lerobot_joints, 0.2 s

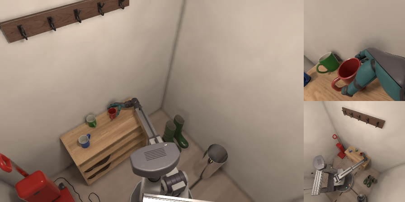R joints -28 83 307 69 -73 -18, 658 569 685, -71 53 -47, 60 80 0, 93, tips 15 -9 122, 21 103 119, 4 105 123, -13 105 119, -28 101 98. Torso joints 356. Camera -368 244 2267, 61 -1 -79, 10 -99 9
{"j1.pos": -28.1, "j2.pos": 83.4, "j3.pos": 306.5, "j4.pos": 69.0, "j5.pos": -73.4, "j6.pos": -18.5, "grip.pos": 100, "thumb_x.pos": 14.9, "thumb_y.pos": -9.5, "thumb_z.pos": 122.0, "index_x.pos": 21.2, "index_y.pos": 103.3, "index_z.pos": 119.1, "middle_x.pos": 4.0, "middle_y.pos": 104.8, "middle_z.pos": 122.9, "ring_x.pos": -12.5, "ring_y.pos": 105.0, "ring_z.pos": 119.5, "little_x.pos": -28.4, "little_y.pos": 101.4, "little_z.pos": 98.5, "t1.pos": 356.1}

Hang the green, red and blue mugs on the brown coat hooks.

{"j1.pos": -28.9, "j2.pos": 82.8, "j3.pos": 301.6, "j4.pos": 69.1, "j5.pos": -72.3, "j6.pos": -18.9, "grip.pos": 99, "thumb_x.pos": 14.9, "thumb_y.pos": -6.5, "thumb_z.pos": 122.0, "index_x.pos": 21.3, "index_y.pos": 102.3, "index_z.pos": 119.1, "middle_x.pos": 4.0, "middle_y.pos": 103.8, "middle_z.pos": 122.9, "ring_x.pos": -12.5, "ring_y.pos": 100.4, "ring_z.pos": 119.4, "little_x.pos": -28.4, "little_y.pos": 98.5, "little_z.pos": 100.4, "t1.pos": 356.1}
